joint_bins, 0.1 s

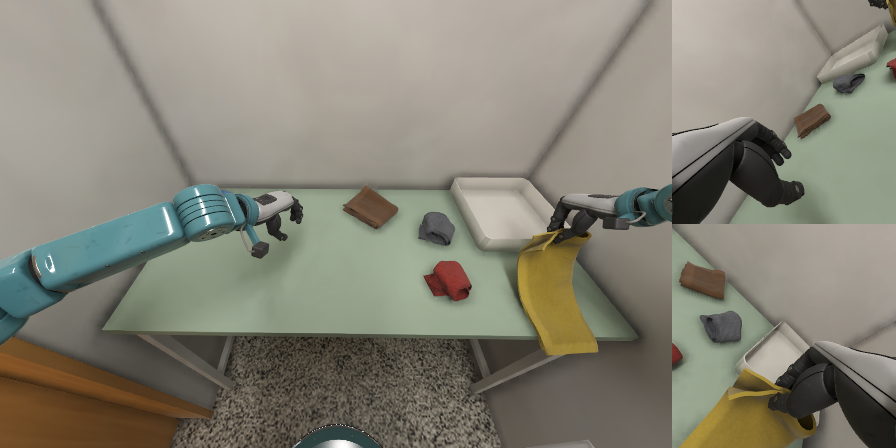R joints 67 92 -71 98 79 -42 17, 467 -533 957, 1 0 -100, 100 -8 1, 0, tips 15 35 125, 21 49 125, 3 48 124. L joints 71 39 -75 110 38 -52 42, 542 66 955, 21 -15 -97, -79 55 -26, 36, tips 15 -21 124, 21 -72 125, 4 -72 126. Torso joints 309. Base. Head -5 46. Camera 148 -7 1365, 69 -6 -72, -9 -100 0

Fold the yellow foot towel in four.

126 125 127 124 126 134 131 0 128 128 128 128 128 128 128 128 128 128 128 128 128 128 128 128 96 128 128 128 128 128 128 128 128 128 128 128 128 128 128 128
